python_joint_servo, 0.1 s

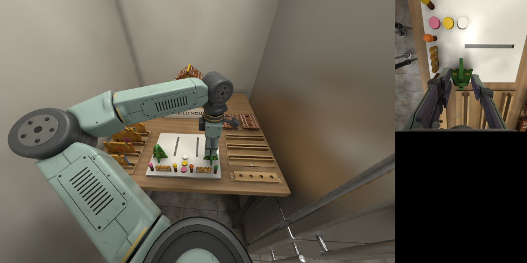R joints -60 109 71 126 64 93 23, 578 -51 102, 0 0 -100, 100 -5 0, 37. Torso joints 618. Base. Head 0 43. Camera 239 0 503, 73 0 -68, 0 -100 0
arm.servo_j([-1.046, 1.898, 1.247, 2.199, 1.121, 1.623, 0.397])
arm.gripper.move(0.037)
torso.move(0.618)
base.move(0.000, 0.000, 0.000)
head.move(0.000, 0.751)

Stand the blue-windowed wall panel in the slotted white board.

arm.gripper.move(0.043)
